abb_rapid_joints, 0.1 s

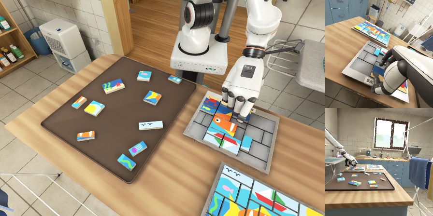R joints -33 -1 132 -64 32 93, 519 219 24, 6 17 -98, 94 -33 0, 30, tips 23 31 157, 23 103 159, 9 61 102, -14 58 87, -31 56 79. Torso joints 414. Base. Camera 951 10 526, -61 -13 -78, -20 98 0
MoveAbsJ [-32.5,-1.0,132.3,-63.7,32.0,92.8], vmax, fine, tool0;
g_MoveTo 29.7;
Set_thumb [23.3,31.0,157.4];
Set_index [22.7,102.8,158.8];
Set_middle [9.1,61.2,101.6];
Set_ring [-14.3,58.0,87.3];
Set_little [-30.6,55.7,79.5];
Set_torso [414.0];
Set_base [0.0,0.0,0.0];

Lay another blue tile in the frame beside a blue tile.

MoveAbsJ [-32.5,-1.0,132.3,-63.6,32.0,92.7], vmax, fine, tool0;
Set_thumb [23.2,30.9,157.4];
Set_index [22.6,102.7,158.8];
Set_middle [9.1,61.9,105.1];
Set_ring [-14.1,55.8,91.3];
Set_little [-30.6,56.7,83.5];
